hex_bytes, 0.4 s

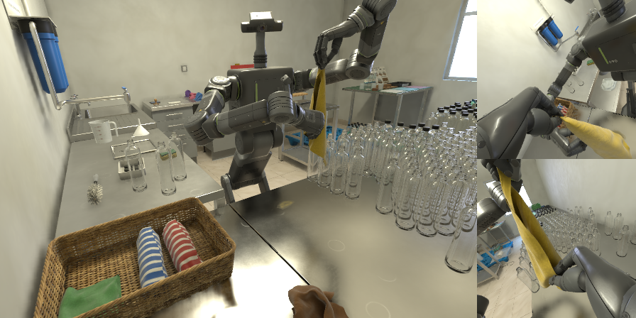R 236 243 870, 9 59 80, 99 -1 -11, 0, tips 16 42 126, 22 50 126, 8 50 127, -12 47 122, -28 49 110. L 277 42 892, -23 97 -4, 96 22 -18, 0, tips 13 -46 123, 21 -52 126, 2 -50 127, -12 -47 122, -28 -49 109. Base. Camera 604, -2 38 93, 100 4 0

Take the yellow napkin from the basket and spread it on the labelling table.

7D37E376A717802884FFF80080080080080080080080080080080080080080080079987383476979B53CFFF800800800800800800800800800800800800800800800800800800
